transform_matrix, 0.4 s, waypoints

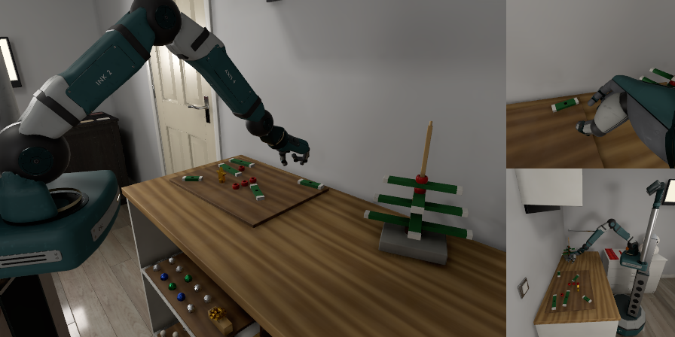R 638 364 967, 7 55 -83, 99 -12 0, 24, tips 15 19 124, 15 74 125, 7 43 74. Base. Camera 367 -597 1322, 13 93 -35, 99 -15 -4
matrix: 0.100 0.993 0.068 0.638 0.828 -0.121 0.548 0.364 0.552 0.001 -0.834 0.967; gripper: 0.024; thumb: 0.015 0.019 0.124; index: 0.015 0.074 0.125; middle: 0.007 0.043 0.074
base: 0.000 0.000 0.000

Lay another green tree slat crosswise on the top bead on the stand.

matrix: -0.108 0.992 -0.062 0.562 0.845 0.125 0.520 0.493 0.524 0.004 -0.852 0.937; index: 0.015 0.073 0.125; middle: 0.007 0.044 0.073
